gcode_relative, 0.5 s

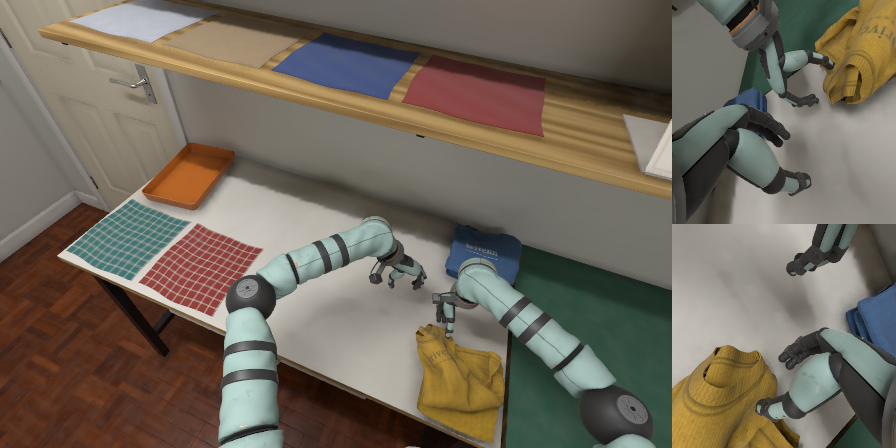R 590 17 863, -48 -15 -87, 82 26 -50, 51, tips 12 8 104, 18 71 105, 4 71 105. L 634 140 906, 0 0 -100, -40 92 0, 46, tips 12 -10 104, 18 -68 105, 3 -68 105. Base. Camera 119 157 1641, 64 22 -74, 37 -93 5

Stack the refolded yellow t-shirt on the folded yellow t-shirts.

T1 G91 G1 X-0.2 Y0.7 Z-16.8 A0.0 B0.0 C0.0 S51.2
T2 G91 G1 X0.0 Y0.0 Z0.0 A0.0 B0.0 C0.0 S46.3
